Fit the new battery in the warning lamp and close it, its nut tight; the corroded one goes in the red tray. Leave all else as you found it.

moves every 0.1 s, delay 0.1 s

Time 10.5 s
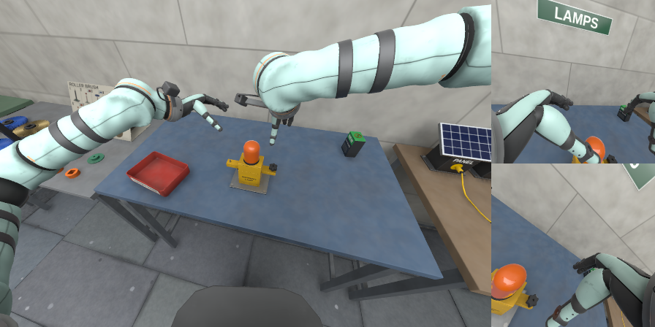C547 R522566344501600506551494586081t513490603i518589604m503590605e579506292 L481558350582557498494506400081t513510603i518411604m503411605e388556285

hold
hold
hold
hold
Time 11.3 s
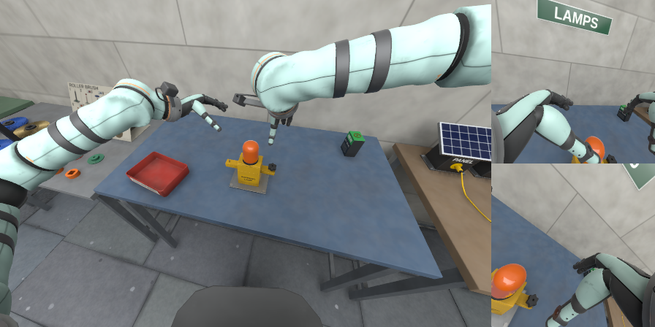C547 R521566344501600506551494586081t513490603i518589604m503590605e576506293 L480558350582557498494506400081t513510603i518411604m503411605e386557285

R502524502499500500500t500507501i500493501m500492500
R501537505497500500500t500511501i500489501m500488500
R502546506497500500500t500513500i500488500m500488500
R503549506498500501500t500512500i500489500m500488500
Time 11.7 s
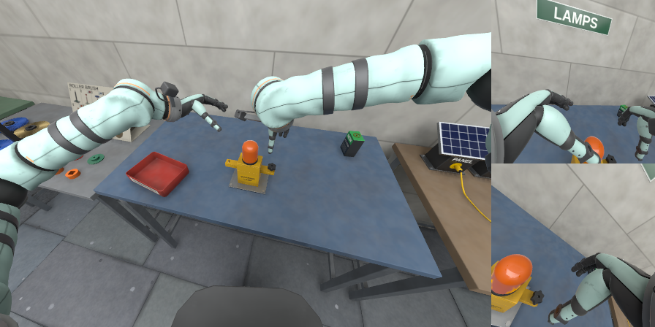C547 R521579346501600504551497586068t513499605i518579606m503580605e575511296 L480558350582557498494506400081t513510603i518411604m503411605e386557285

R503549505498499501500t500505500i500499500m500497500
R503543503t500515499i500490499m500494499
R502535501499500500500t500503500i500498500m500498500
R501527500t500502500i500496500m500495500
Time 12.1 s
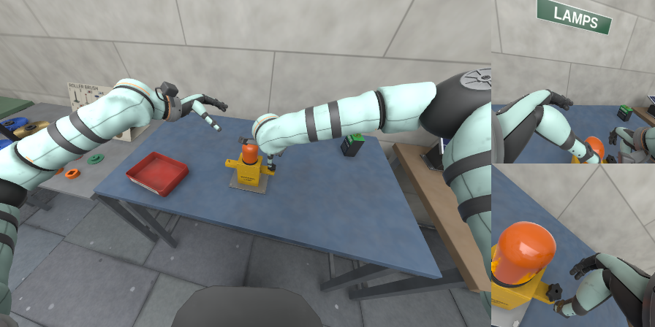C547 R522600348500600501551499586046t513512604i518569605m503571605e574525301 L480558350582557498494506400081t513510603i518411604m503411605e386557285

R500519500
R500510499t500499500m500498500
hold
hold
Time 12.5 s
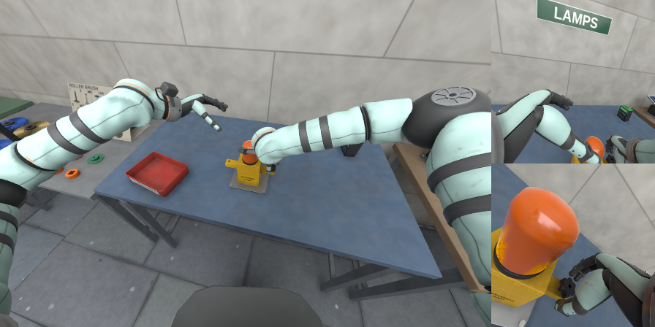C547 R522608349500600500551500586045t513511604i518568605m504568605e573531303 L480558350582557498494506400081t513510603i518411604m503411605e386557285

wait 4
R501498499
hold
hold
R500499499t500502500i500497500m500497500
R499499498t500505500i500495500m500495500
R499499498i500495500m500495500
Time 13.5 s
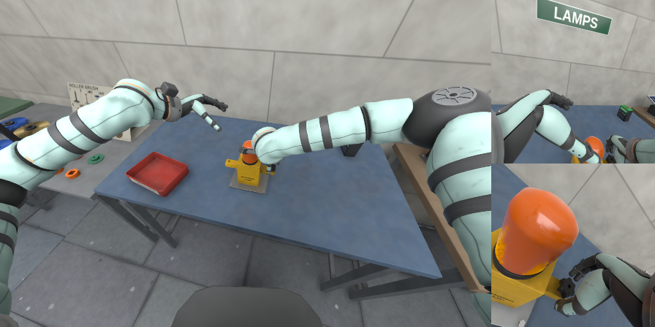C547 R522608349500600500551500586044t513511604i518568606m504568605e573531303 L480558350582557498494506400081t513510603i518411604m503411605e386557285

Rt500504500i500495500m500495500
Rt500504500i500494500m500495500
Rt500504500i500494500m500495500
Rt500504500i500494500m500495500
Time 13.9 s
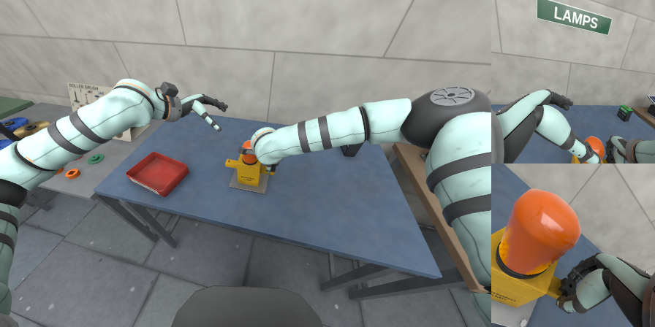C547 R521608349500600500551500586032t513516604i518561606m504561605e572531303 L480558350582557498494506400081t513510603i518411604m503411605e386557285

Rt500504500i500499500m500495500
Rt500504500m500495500
R501499499500497500500t500501500i500497499m500499500
R501499499500480500500t500510498i500490498m500497499
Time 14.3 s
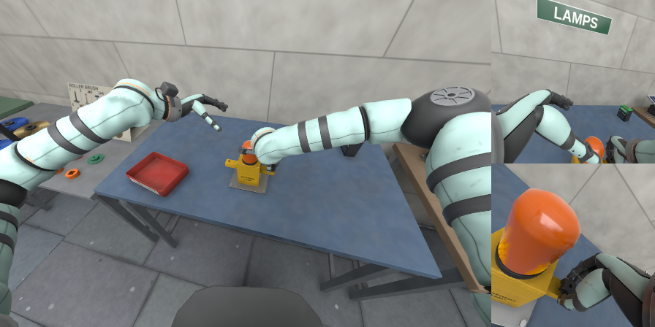C547 R521608349500600500551500586026t513519605i518559606m504556606e572531303 L480558350582557498494506400081t513510603i518411604m503411605e386557285

R500499499500461501500t501521493i499484495m500494497
R501499498500453501500t502528489i499480493m500491496
R502499498500451500500
R501499498500450500500t502526490i499480493e531506486
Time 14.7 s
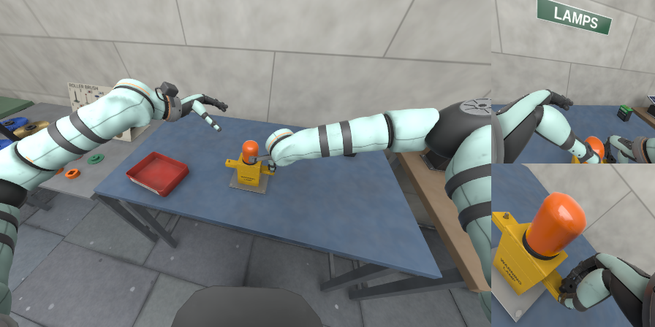C547 R521608349500600500504500600022t514521604i518557605m503555605e585535300 L480558350582557498494506400081t513510603i518411604m503411605e386557285

R501498498500454501500
R501498499500472501500t501525491
hold
hold
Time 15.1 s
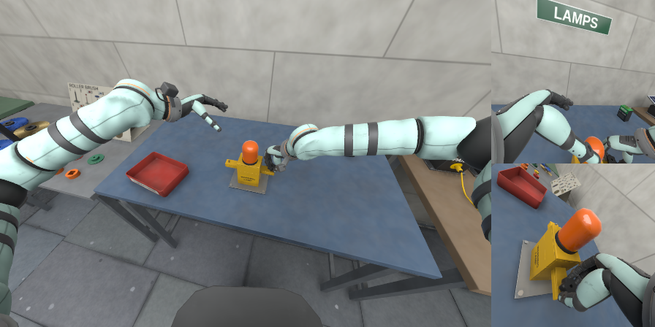C547 R521608348500600500445500583022t514522604i517557605m503555605e595536296 L480558350582557498494506400081t513510603i518411604m503411605e386557285

R501498499500500500500
Rt499522492i500482494m501493497
Rt499514496i500488497m501495498
Rt500505499i500496499m500498499
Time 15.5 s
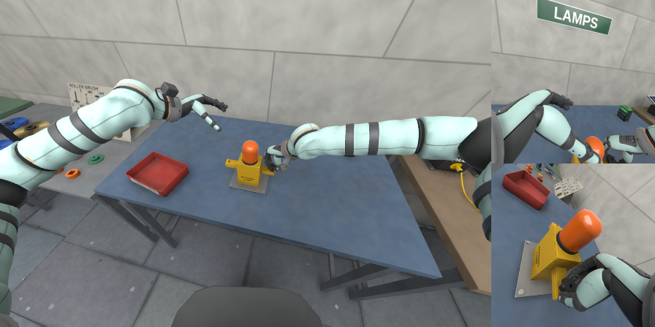C547 R521608349500600500444500583022t514521604i517557606m503555605e595536296 L480558350582557498494506400081t513510603i518411604m503411605e386557285

Rt500499500i499500500m500501500
Ri499501500m500501500
Rt500499500i499501500m500502500
Rt500498500i500502500m500502500
Rt500495500i500505500m500506500
Rt499495500i500505499
Rt499497500i500502499
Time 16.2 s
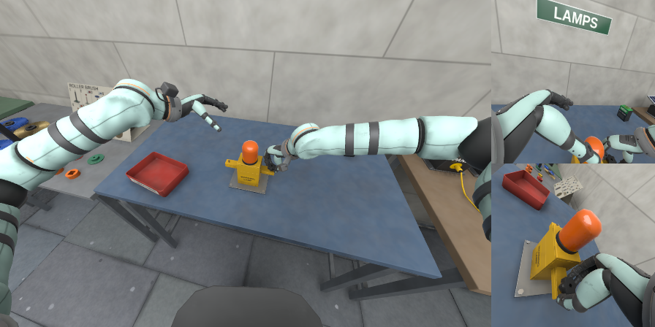C547 R521608349500600500444500583030t515517604i517562606m503559605e595536296 L480558350582557498494506400081t513510603i518411604m503411605e386557285

Rt499499500m501502500
R500499498500504500500t499500500
R500499498500523500500
R500499499500543500500
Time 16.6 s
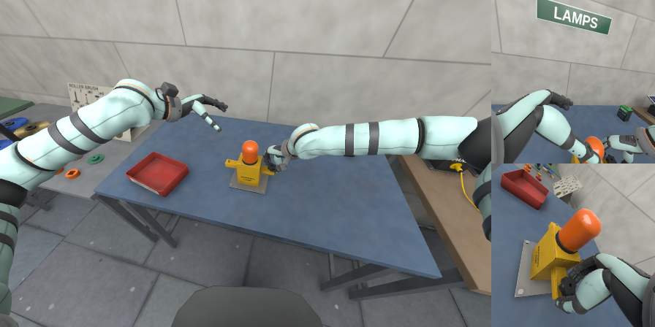C547 R521608349500600500446500584037t514515604i517564605m503564605e595536296 L480558350582557498494506400081t513510603i518411604m503411605e386557285

R500498499501552500500e468495515
R501498498501551500500
R507496488501531500500
R511494480501511499500
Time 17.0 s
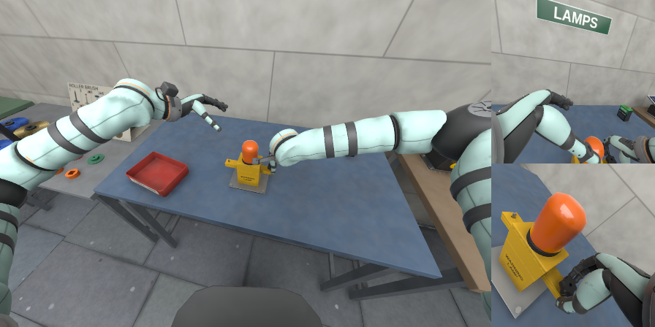C547 R521608348499600500514500599037t513515604i517564605m504564605e584534301 L480558350582557498494506400081t513510603i518411604m503411605e386557285

R502496489
R488498501i500494500
R478498503i501492500
R475498503i501490500
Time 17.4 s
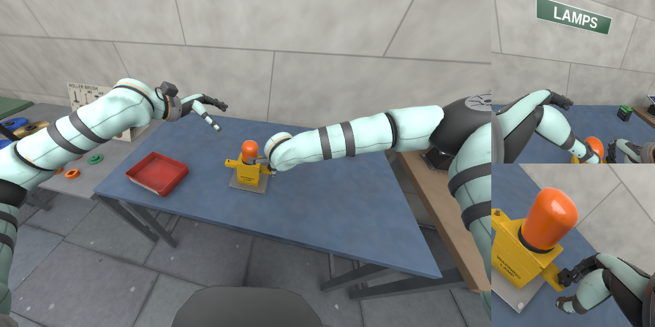C547 R521607345500600501524499597040t513515604i516570605m504564605e581533301 L480558350582557498494506400081t513510603i518411604m503411605e385556285

R485498515i501490499m501495499
R501498526i500496500m501492499
R514499515i500502500m500497500
R522499498
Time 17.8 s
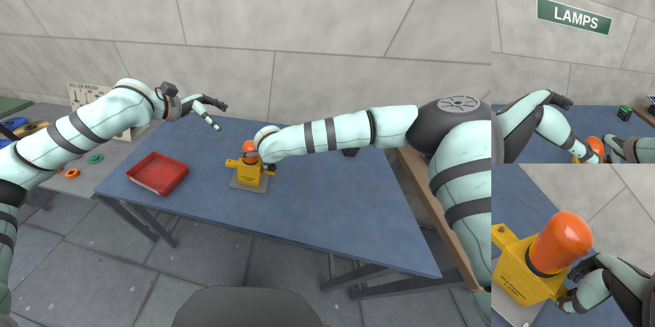C547 R517606352501600500524500597035t513515604i518560605m504564605e577535303 L480558350582557498494506400081t513510603i518411604m503411605e386556285

R525499494m500501500
R525499495t493503500i500501500
R514499483t491509500e513494494
R498500470t494509499e502493498
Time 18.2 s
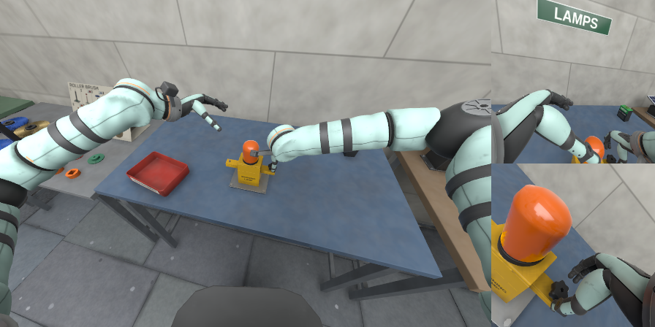C547 R526606352500600501524499597042t515509605i518563605m504564605e585534301 L481558350582557498494507400081t513510603i518411604m503411605e386557285

R486499482t499503500e491496503
R479498500t502500500
R474498503
R475498502i501493500
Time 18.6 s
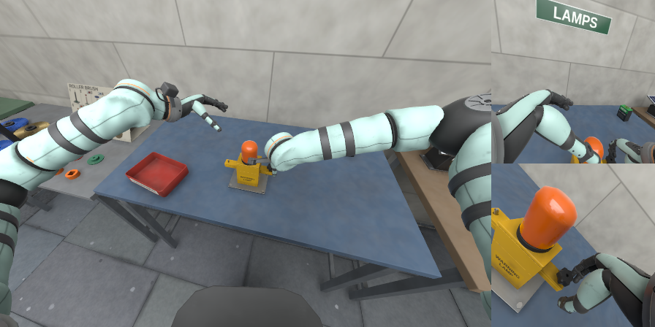C547 R521607345500600501524499597038t511516604i516569605m504564605e581532301 L480558350582557498494506400081t513510603i518411604m503411605e385557285

R487498514i501492500m501495500
R502498526i500497500m501492499
R514498516i500501500
R521499499i500501500m500499500
